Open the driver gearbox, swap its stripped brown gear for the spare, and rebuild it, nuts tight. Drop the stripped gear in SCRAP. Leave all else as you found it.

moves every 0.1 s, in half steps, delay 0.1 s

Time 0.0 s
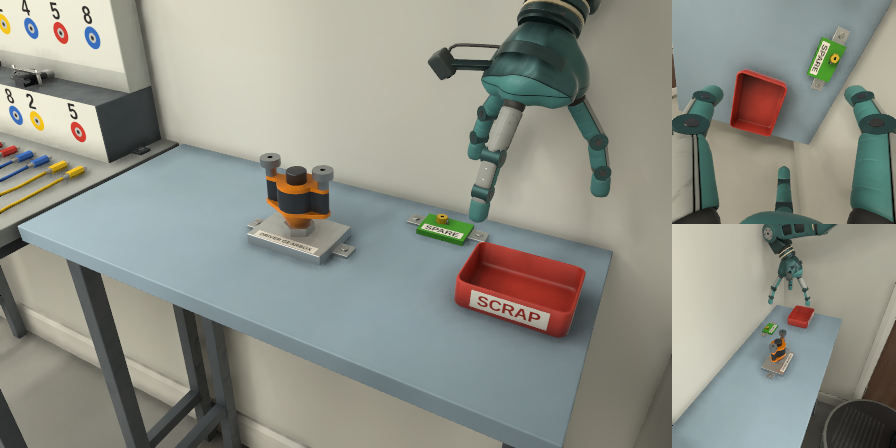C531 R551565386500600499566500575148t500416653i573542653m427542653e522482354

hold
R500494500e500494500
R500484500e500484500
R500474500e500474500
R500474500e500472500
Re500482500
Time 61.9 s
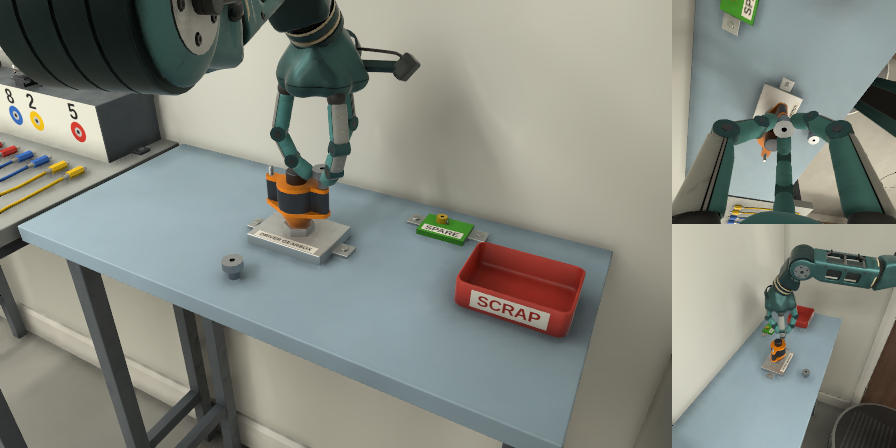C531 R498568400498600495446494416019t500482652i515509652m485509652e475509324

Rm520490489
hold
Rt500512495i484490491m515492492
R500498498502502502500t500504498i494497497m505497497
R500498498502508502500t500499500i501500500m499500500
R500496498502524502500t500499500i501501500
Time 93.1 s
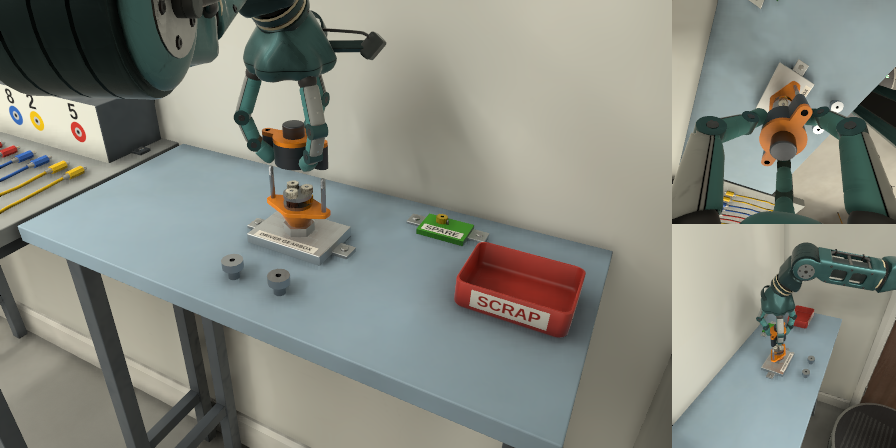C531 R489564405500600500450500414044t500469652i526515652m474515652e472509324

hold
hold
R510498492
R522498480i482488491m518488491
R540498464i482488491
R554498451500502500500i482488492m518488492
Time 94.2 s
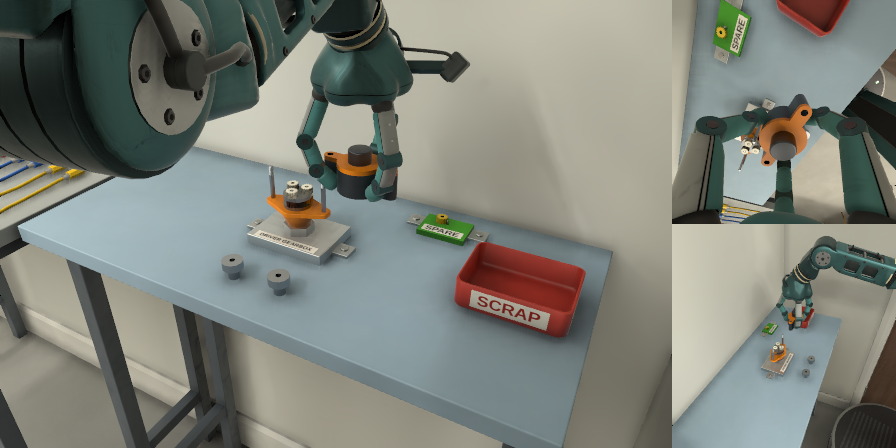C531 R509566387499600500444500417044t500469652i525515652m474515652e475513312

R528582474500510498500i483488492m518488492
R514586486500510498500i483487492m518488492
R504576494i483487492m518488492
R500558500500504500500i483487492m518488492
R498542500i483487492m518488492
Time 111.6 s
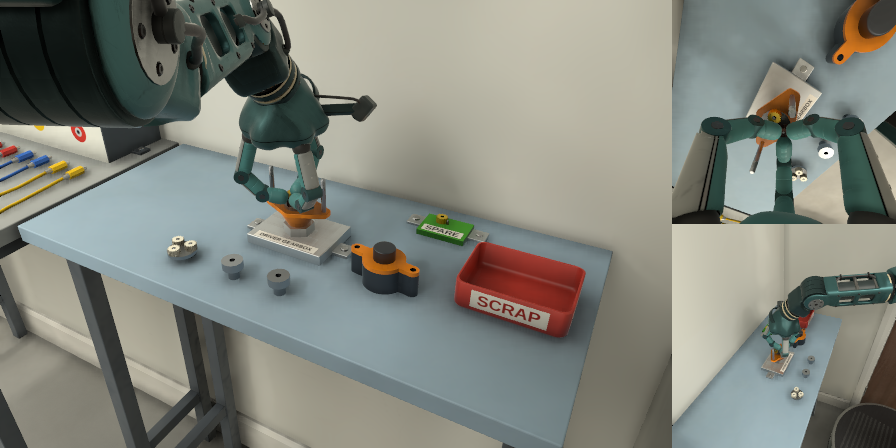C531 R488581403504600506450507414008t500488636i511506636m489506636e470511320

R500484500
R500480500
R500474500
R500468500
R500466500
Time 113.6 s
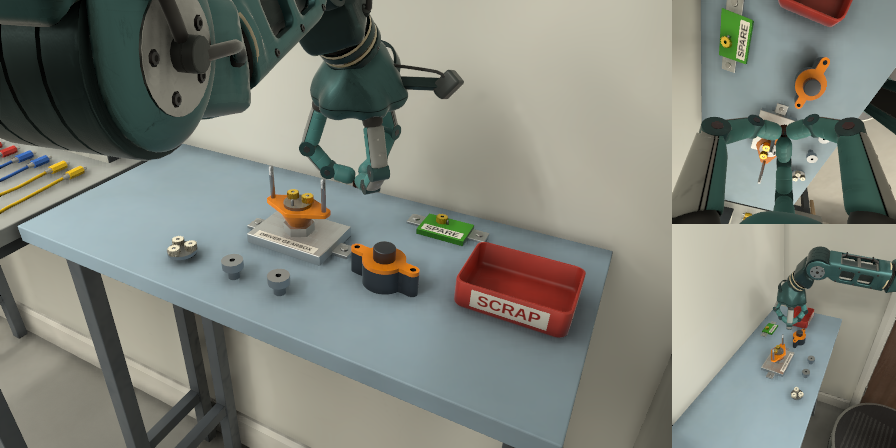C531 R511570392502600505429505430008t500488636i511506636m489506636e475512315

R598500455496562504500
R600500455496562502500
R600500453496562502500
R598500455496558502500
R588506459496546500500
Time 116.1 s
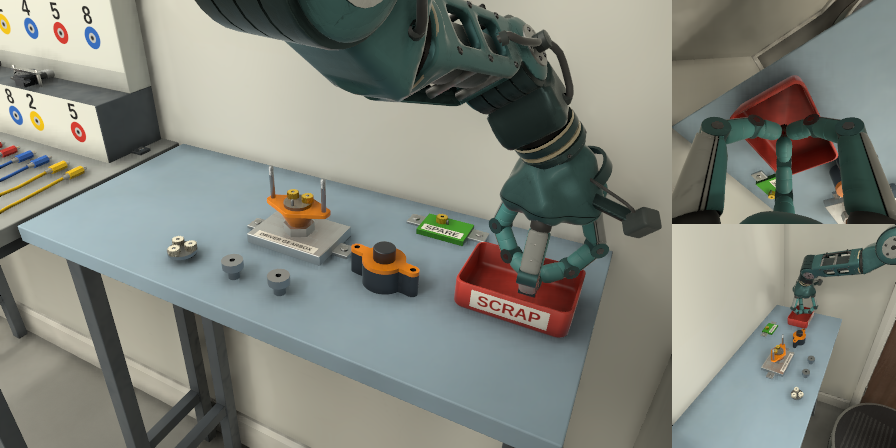C531 R554588371500600500400500500008t500488636i511506636m489506637e497503326

Rt500501499i499499499m501499499
Rt500501500i500500501m500500501
Rt500499500i501501500m499501500
Rt500498500i502501500m498501500
Rt500495500i503502500m496502500
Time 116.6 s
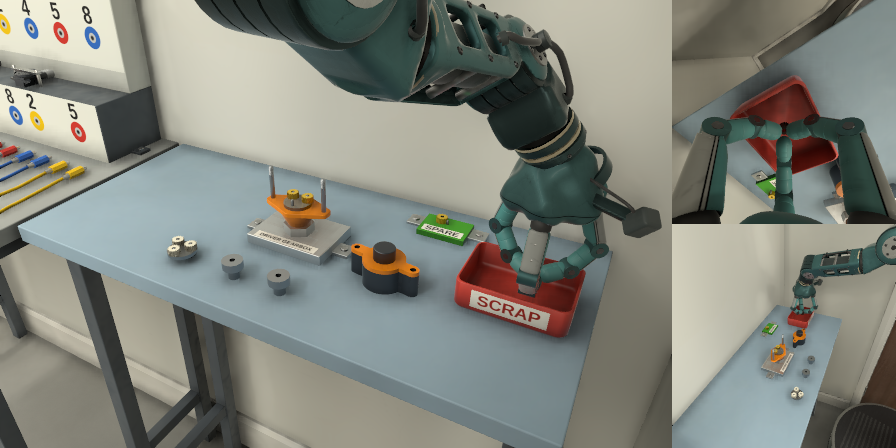C531 R554588371500600500400500500009t500487636i511506636m489506637e497503326

Rt500492500i507504500m493504500
R500490500
R500474500t500496501
R500458500
R498444500
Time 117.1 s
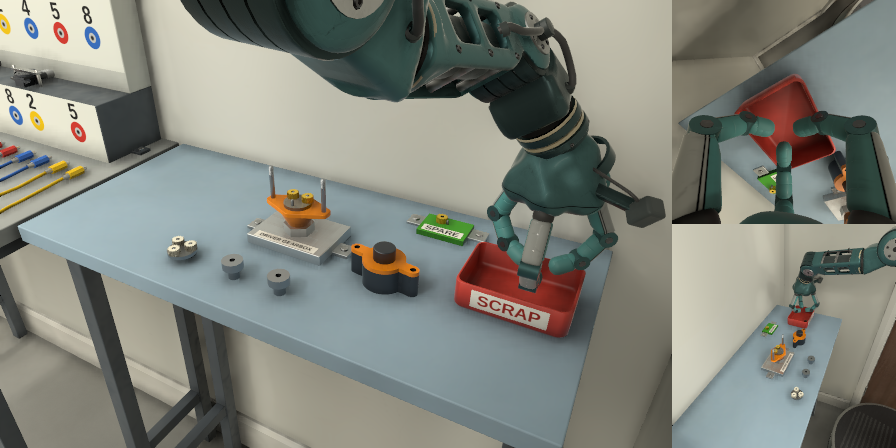C531 R554585371500600500400500500025t500479636i518510636m482510637e496504325

R498426504
R496410512
R492404524
R484410538
R479424552
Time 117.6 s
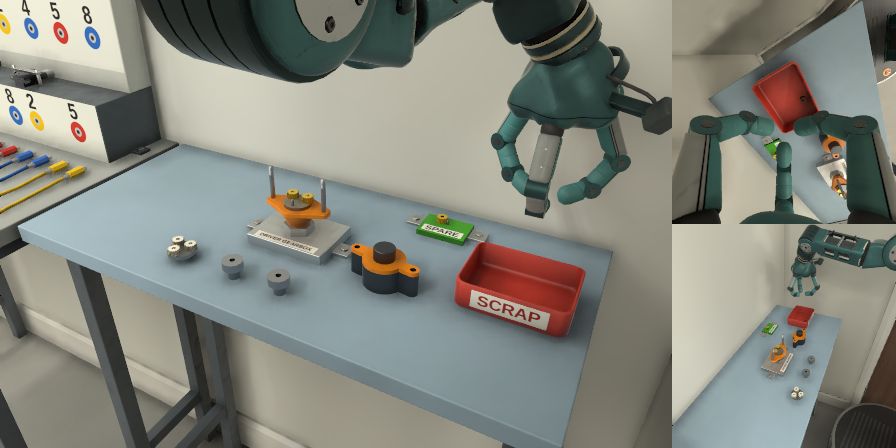C531 R553563374500600500400500500026t500479637i518511636m482511637e493506322

R473436568
R467452582
R461464596
R457478602500502502500
R457488600
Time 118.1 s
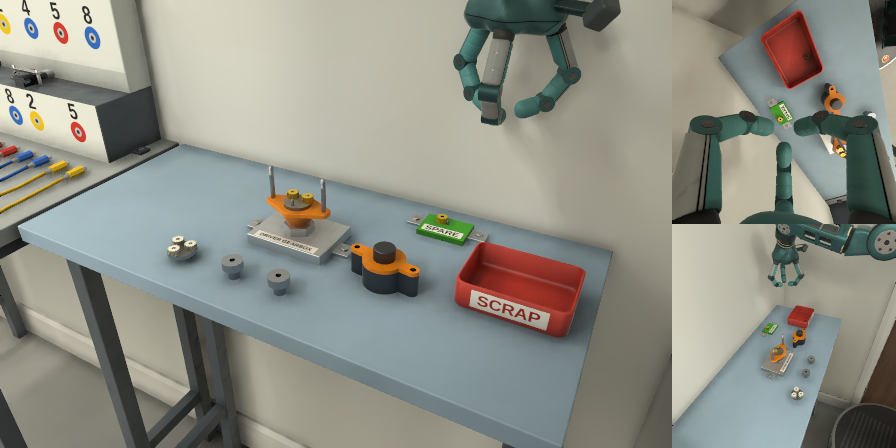C531 R544550395500600500400500500026t500479637i518511636m482511637e494498336

R465496584500500500500
R475498562
R484500536
R494498514
hold
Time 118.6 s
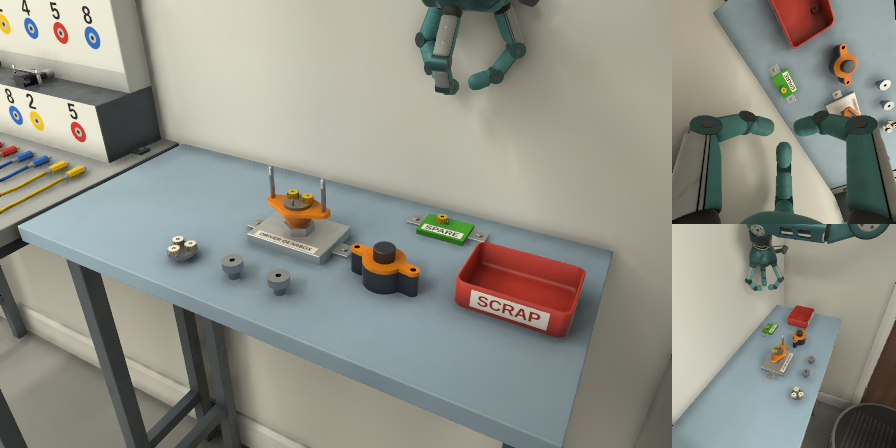C531 R537549412500600499400500500026t500479637i518511636m482511637e493485351

hold
hold
R500504500
R500514500e500514500
R500526500e500528500
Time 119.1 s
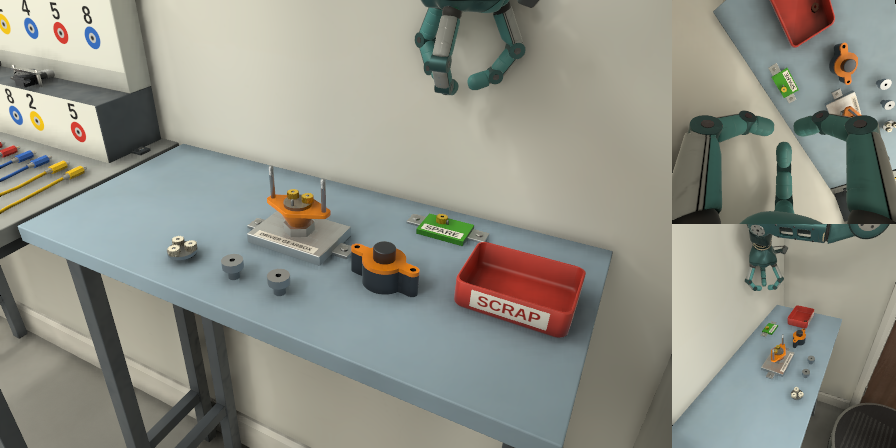C531 R537549412500600500400500500026t500479637i518511636m482511637e493485352

R500538498e500540500
R500548500e500540500
R500552500e500540502
R500546500e500540502
R500542500e500542500
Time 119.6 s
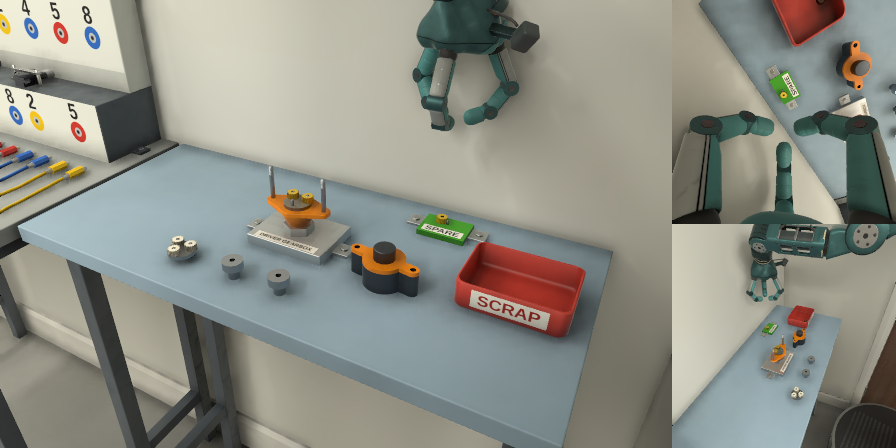C531 R537561412500600500400500500026t500479637i518511636m482511637e493494352

R500542500e500542500
R500538500e500542500
R500538500e500542500
R500540500e500542500
R500544500e500542500
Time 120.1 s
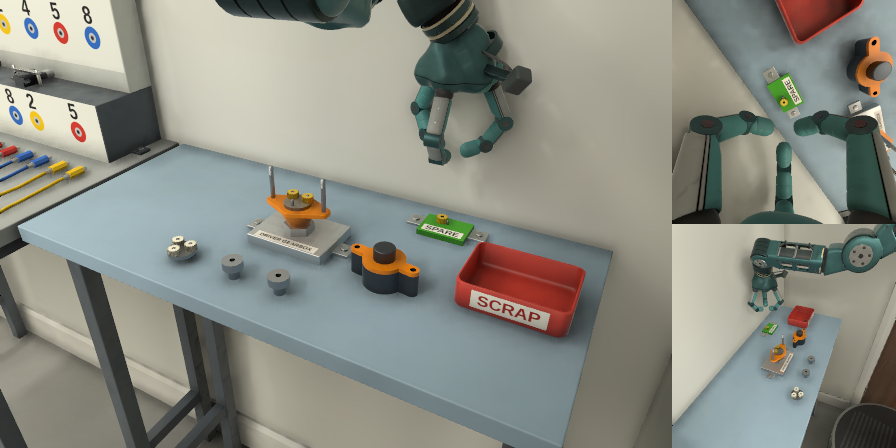C531 R537571412500600500400500500026t500479637i518511636m482511637e493505352

R500542500e500542500
R500538500e500542500
R500540500e500542500
R500538500e500542500
R500528500e500542500
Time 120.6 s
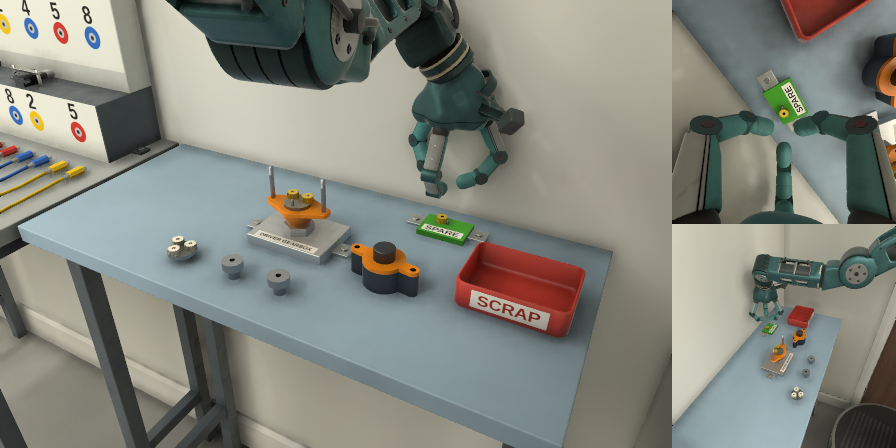C531 R537583412500600500400500500026t500479637i518511636m482511637e493516352

Re500526500
hold
hold
hold
R500502500
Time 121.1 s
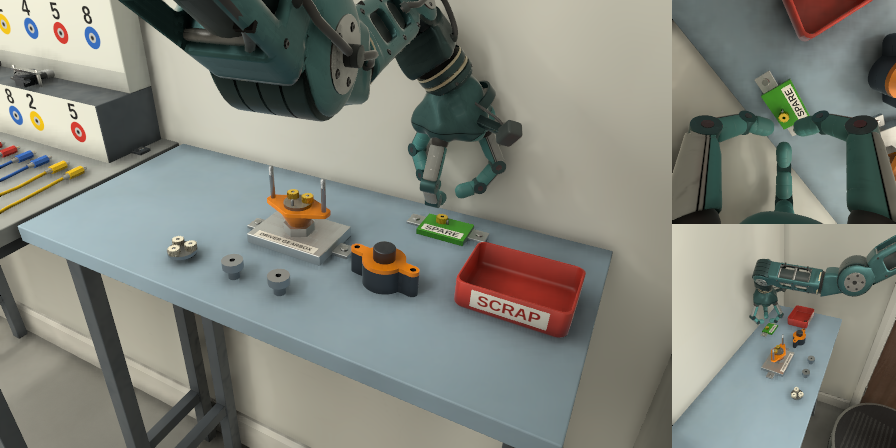C531 R537585412500600500400500500026t500479637i518511636m482511637e493522351

Rt500501500i499500500m501500500
R500518500
R500538500
R500544498
R500536500
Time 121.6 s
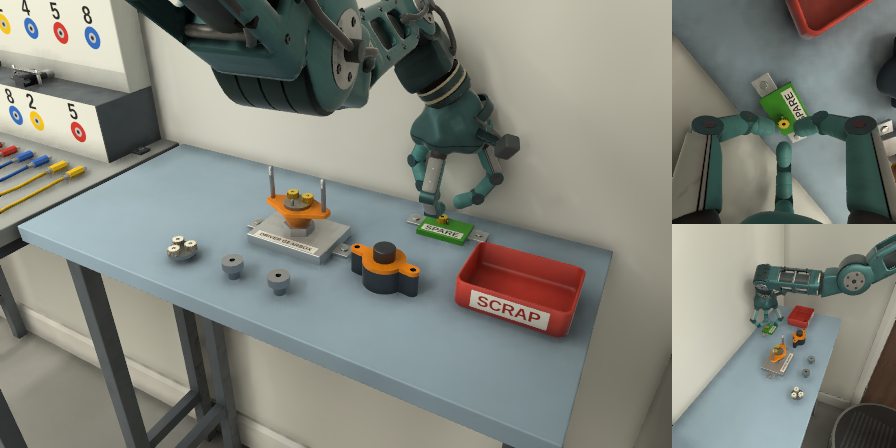C531 R537590412500600500400500500024t500480637i518510636m482510637e493521352

R500522500
R500510500
hold
hold
Rt500502500i499499500m502499500
Rt500505500i496498500m504497500
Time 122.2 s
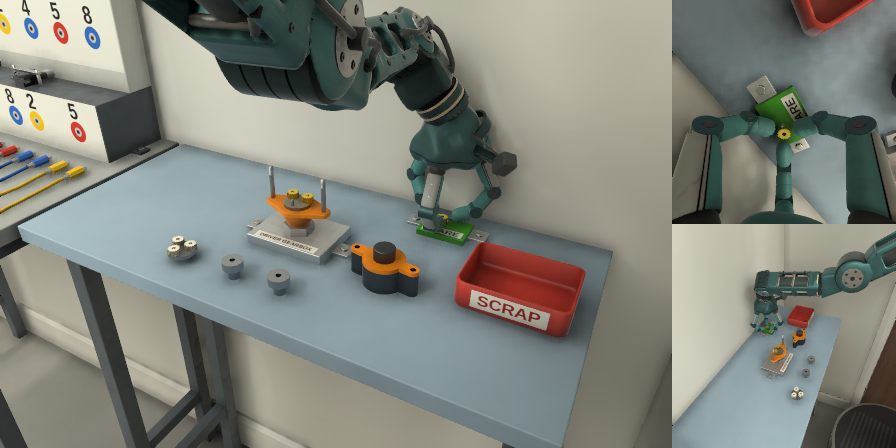C531 R537594412500600500400500500024t500480637i518510636m482510637e494519353

hold
Rt500505500i496498500m505497500
Rt500504500i496498500m505497500
Rt500504500i496498500m505497500
Rt500505500i496498500m505497500
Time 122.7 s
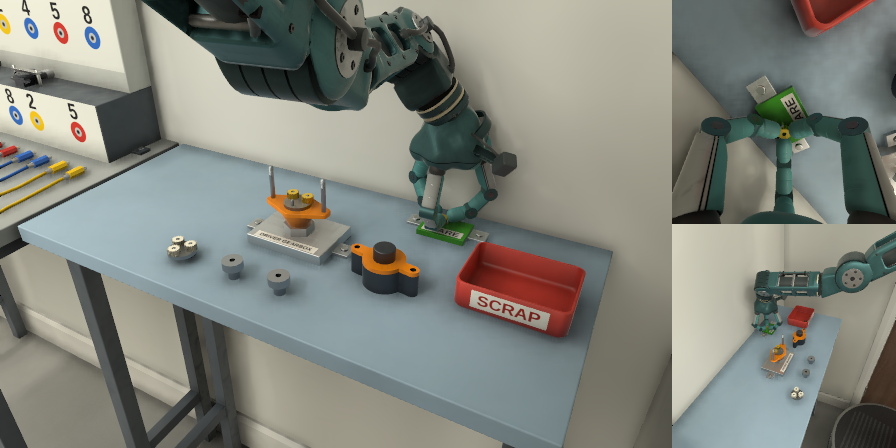C531 R537594412500600500400500500011t500487637i513507636m489507637e494519353

Rt500500499i499499499m502499498
Rt500502497i497498497m504498496
Ri496498496m505497495
Rt500503498m504498497
R500496500
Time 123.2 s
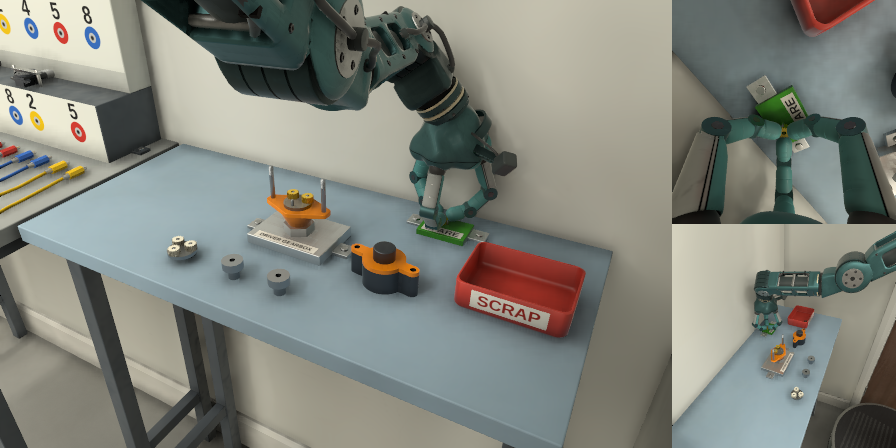C531 R537594412500600500400500500008t500487636i511507636m490506636e494519353

R500488500i497498498
R500474500
R500462500
R494444498
R488428498
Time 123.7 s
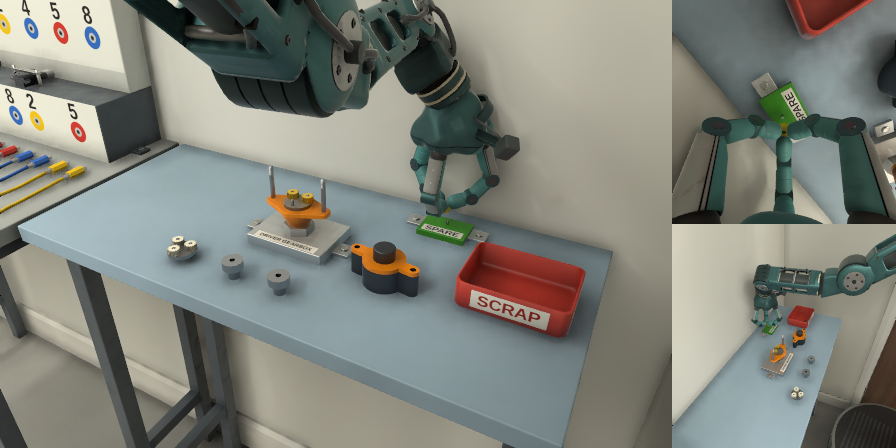C531 R537587412500600500400500500008t500488636i511507636m490506636e493521352

R472426494
R454432490
R432448487500498500500
R416466485498494500500
R410484485498468500500
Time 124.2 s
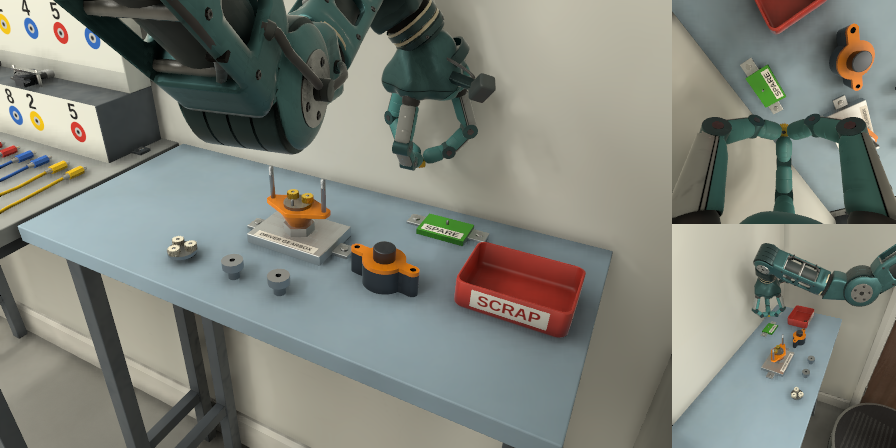C531 R525571409500600501400500499008t500488636i511507636m490506636e488527349

R414494485498434500500
R418500485500412502500
R420500485500404502500
R420500485500406500500
R420502485500412500500
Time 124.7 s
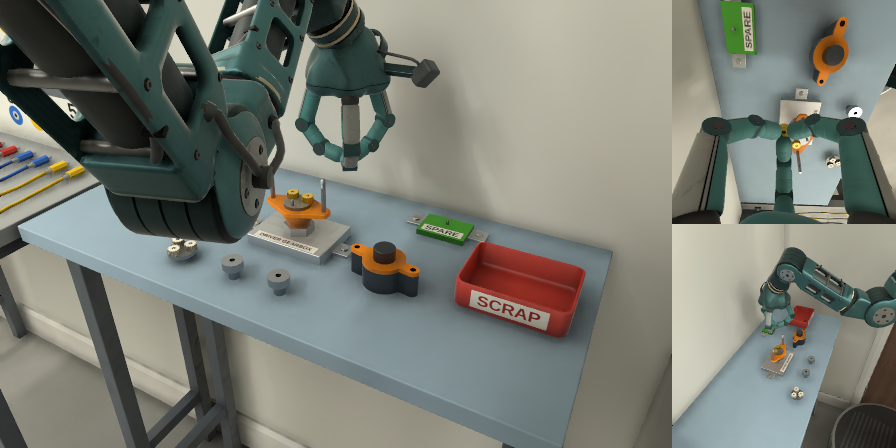C531 R503569405500600500422500438008t500488636i511507636m490506636e477538337

R430510487500440500500
R444520489500472502500
R464526494500492502500
R486526498
R496518498
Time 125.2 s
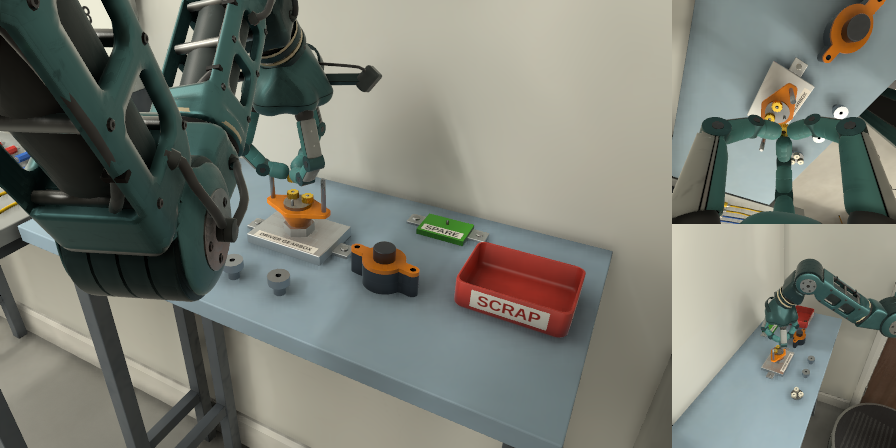C531 R488573403500600500449500414008t500488636i511507636m490506636e472543328

hold
hold
hold
R500512500
R500524500
R500526500
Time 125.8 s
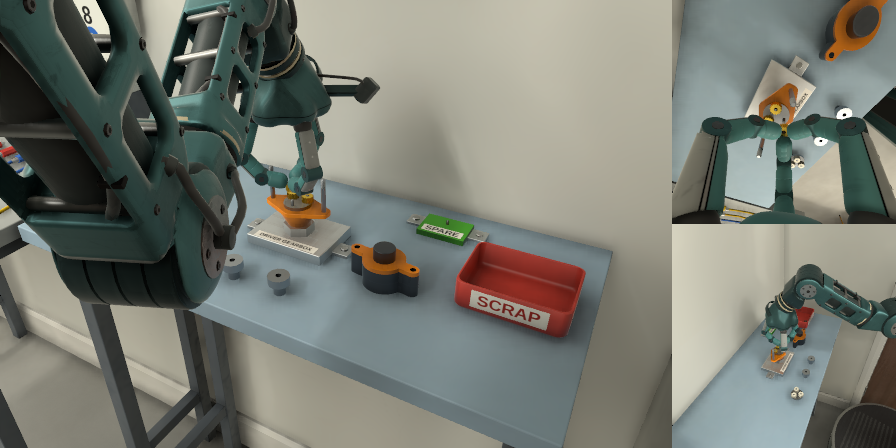C531 R488576402500600500449500414008t500488636i511507636m490506636e472544327

R500516500
R500512500
R500510500
R500508500
hold
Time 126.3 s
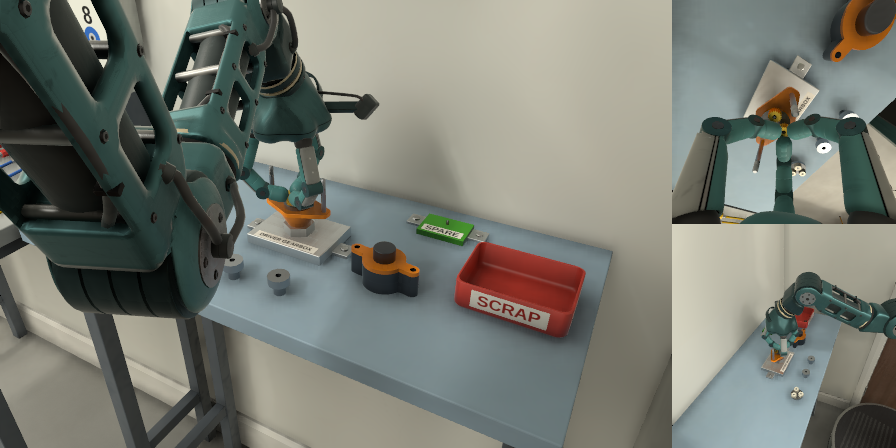C531 R488580403500600500449500414008t500488636i511507636m490506636e471545326

hold
Rt500502499i498498499m502498499
R500500500500498500500t500501500i499499500m501499500
Rt500499500i501500500m499500500
R502500500500500500500t500498500i501501500m499501500
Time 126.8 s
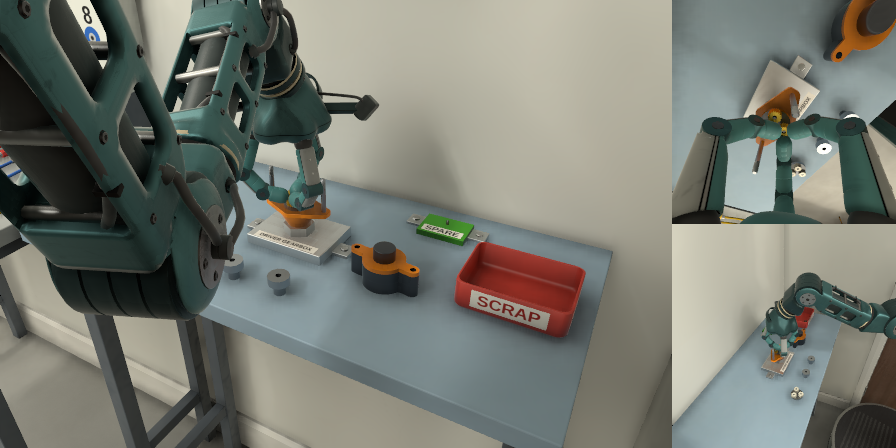C531 R488581403500600500450500414008t500488636i511507636m490506637e471545326

Rt500497500i502501500m498501500
R500498500t500497500i503502500m497502500
R500496500t500496500i503502500m496502500
R500494500i502501500m496502500
R500494500
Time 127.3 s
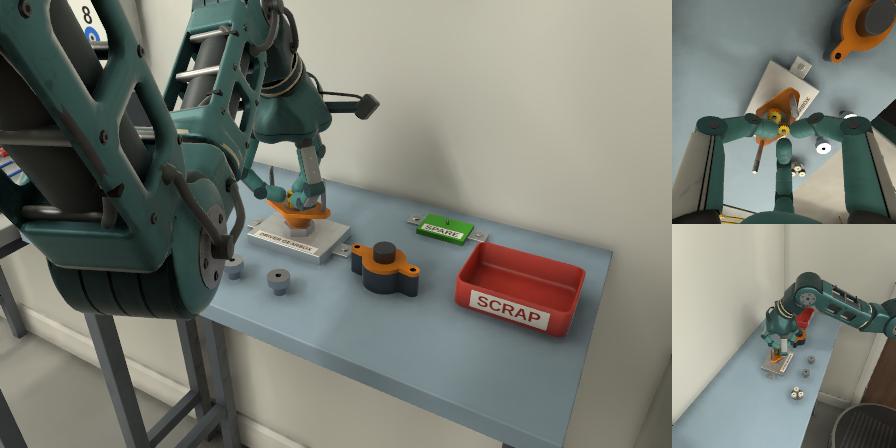C531 R488580402500600500449500414016t500483636i515508636m487508636e471545326

hold
Ri501500500
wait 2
R500490500e500490500
R500474500e500472500
R500458500e500458502
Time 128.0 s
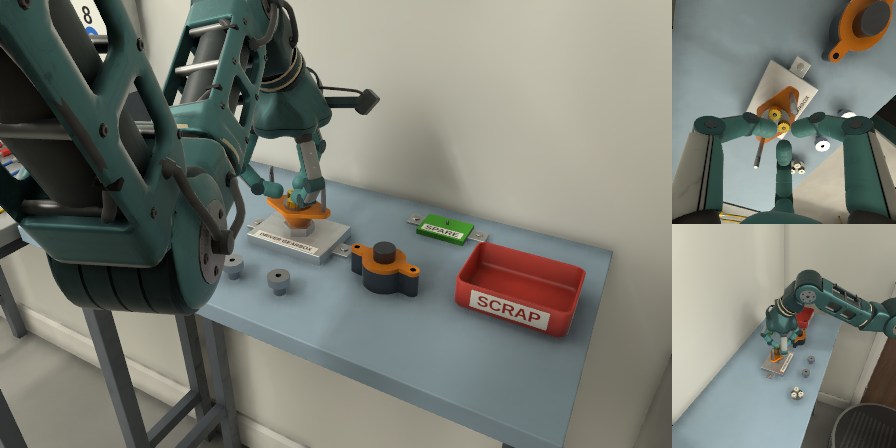C531 R488578403500600500449500414019t500482636i515509636m485509637e471544326

R500450500e500454502
R500448500e500454502
R500454500e500456500
R500468500e500458498
hold
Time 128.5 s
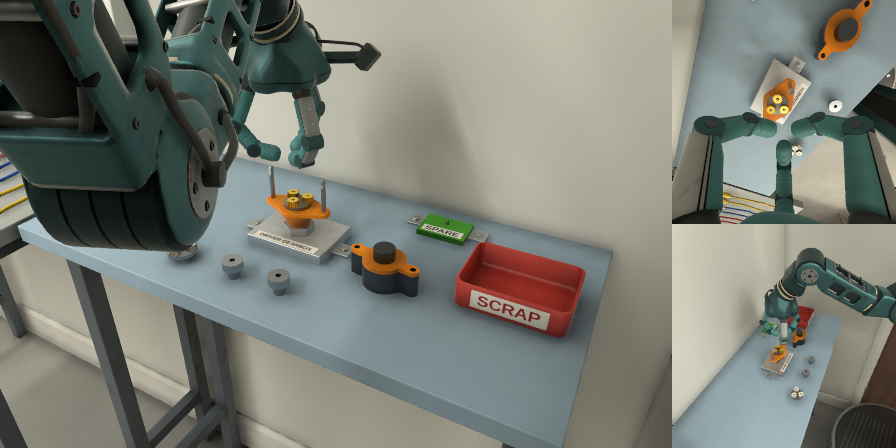C531 R488566403500600500449500414019t500482636i515509636m485509637e471533326

hold
hold
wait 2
R500498500t500499501i501500501m499500500
Rt500492507i507504507m493504506
Rt500476515i524514517m476514516
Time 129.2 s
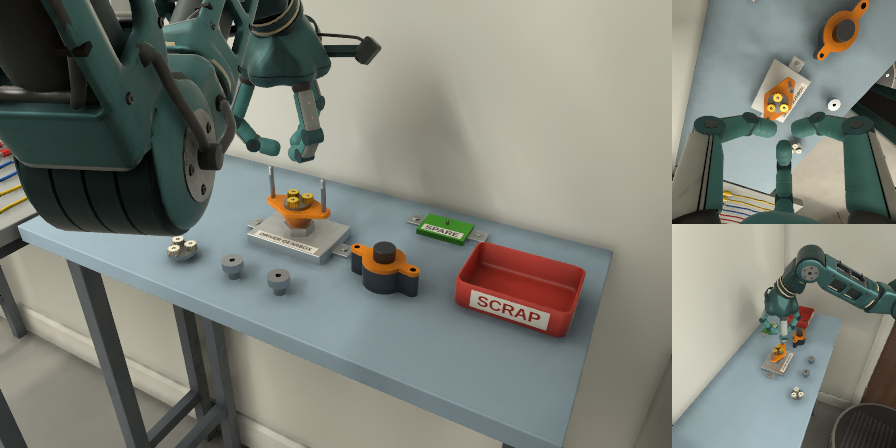C531 R488565403500600500449500414020t500482637i516509637m484509637e471530326

Rt500451517i541524517m459524517
Rt500446509i548528508m452528509
Rt500460501i536521500m464521501
Rt500480497
Rm493504498
